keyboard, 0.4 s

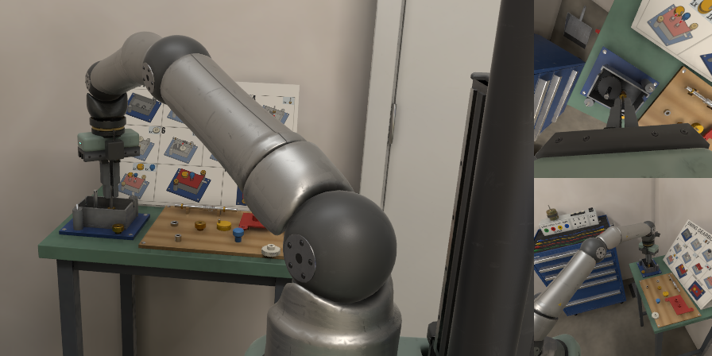R -297 433 1202, 0 100 0, 85 0 52, 5. Base. Camera 502, 1 31 95, 100 -4 0

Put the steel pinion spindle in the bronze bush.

> f6 x5
